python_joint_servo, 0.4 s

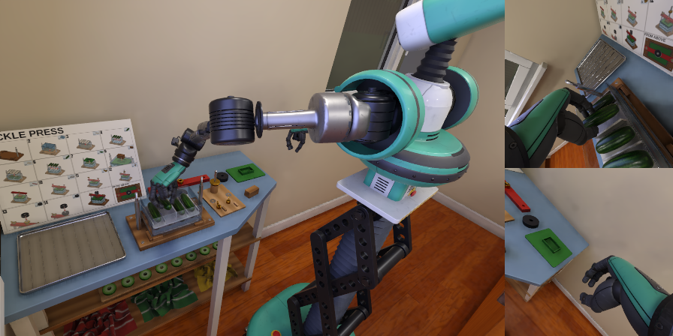R joints 79 53 -110 115 -148 52 -103, 448 -137 154, 0 0 -100, 98 18 0, 18, tips 15 30 125, 24 63 125, 6 63 126, -10 40 66, -21 39 60. L joints 78 59 -112 78 59 -83 115, 420 494 110, -24 2 -97, -4 -100 -1, 22, tips 15 -28 125, 24 -64 126, 6 -65 125, -10 -43 56, -22 -42 51. Torso joints 425. Base. Camera -253 808 718, 60 -61 -52, -63 -76 15
right.servo_j([1.387, 0.916, -1.918, 2.001, -2.591, 0.913, -1.797])
right.gripper.move(0.018)
right.move_thumb(0.015, 0.030, 0.125)
right.move_index(0.024, 0.063, 0.125)
right.move_middle(0.006, 0.063, 0.126)
right.move_ring(-0.010, 0.040, 0.066)
right.move_little(-0.021, 0.039, 0.060)
left.servo_j([1.362, 1.025, -1.959, 1.365, 1.026, -1.457, 2.007])
left.gripper.move(0.022)
left.move_thumb(0.015, -0.028, 0.125)
left.move_index(0.024, -0.064, 0.126)
left.move_middle(0.006, -0.065, 0.125)
left.move_ring(-0.010, -0.043, 0.056)
left.move_little(-0.022, -0.042, 0.051)
torso.move(0.425)
base.move(0.000, 0.000, 0.000)

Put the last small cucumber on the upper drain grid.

right.move_middle(0.006, 0.064, 0.125)
left.servo_j([1.339, 1.008, -1.958, 1.339, 1.025, -1.438, 2.013])
left.gripper.move(0.007)
left.move_thumb(0.016, -0.034, 0.124)
left.move_index(0.024, -0.060, 0.126)
left.move_middle(0.006, -0.063, 0.125)
left.move_ring(-0.010, -0.044, 0.055)
left.move_little(-0.021, -0.041, 0.051)
